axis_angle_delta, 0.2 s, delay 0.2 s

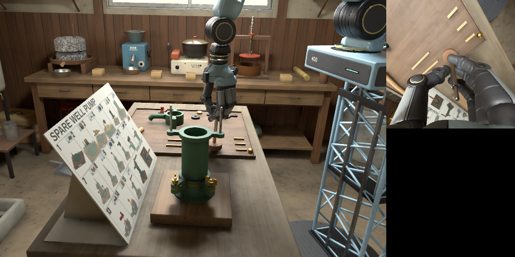R 550 -13 1028, 0 0 -100, -51 86 0, 7, tips 0 -12 174, 30 0 175, 0 19 179, -30 5 176. Base. Camera 859 985 1392, -21 -90 -37, -98 21 2

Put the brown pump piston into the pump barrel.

position: 0.0 0.0 1.2; gripper: 0.0; thumb: 0.0 0.6 -0.2; index: 0.0 -0.1 0.0; middle: 0.0 -1.1 -0.4; ring: 0.0 -0.1 0.0
base: 0.0 0.0 0.0
